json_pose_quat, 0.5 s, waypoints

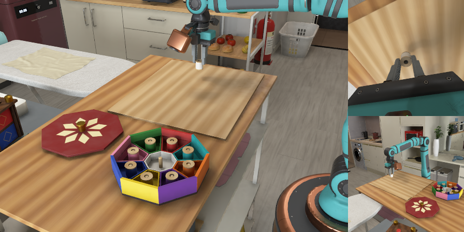R 676 -71 84, 0 0 -100, -98 18 0, 29. Base. Camera 288 1107 579, 34 -79 -52, -93 -38 -2
{"arm": {"position": [0.676, -0.071, 0.084], "rotation": [0.002, 0.641, -0.767, 0.000], "gripper": 0.029}, "base": [0.000, 0.000, 0.000]}

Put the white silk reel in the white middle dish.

{"arm": {"position": [0.648, 0.117, 0.120], "gripper": 0.000}}
